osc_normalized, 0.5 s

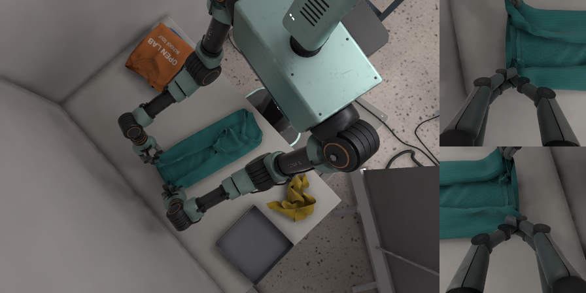R 549 -79 67, 8 47 -88, 100 -7 5, 0, tips 0 0 144, 12 -5 144, -12 6 147. L 556 63 67, 2 -43 -90, -100 7 -5, 0, tips 0 5 146, 12 -1 147, -12 -7 147. Base. Camera 377 129 1322, -6 -9 -99, -84 55 0

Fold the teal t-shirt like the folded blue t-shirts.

[-0.248, -0.001, 0.310, 0.121, -0.080, 0.016, 1.00, 0.000, 0.023, -0.021, 0.000, -0.020, -0.013, 0.000, -0.028, -0.014, -0.241, 0.025, 0.314, -0.093, -0.061, -0.001, 1.00, 0.000, -0.017, -0.011, 0.000, 0.016, -0.005, 0.000, 0.009, -0.005, 0.000, 0.000, 0.000]
